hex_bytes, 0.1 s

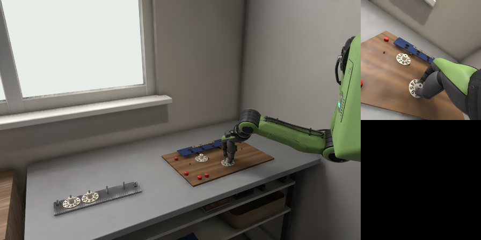R 186 509 937, 0 100 0, -31 0 95, 3, tips 15 34 124, 16 61 125, 6 43 74, -10 40 65. Base. Camera 538, 0 34 94, 100 1 0

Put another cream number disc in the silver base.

80B7FF74E7FE7FE873FFF7F481A7FB8017EE7F8800800800800800800800800800
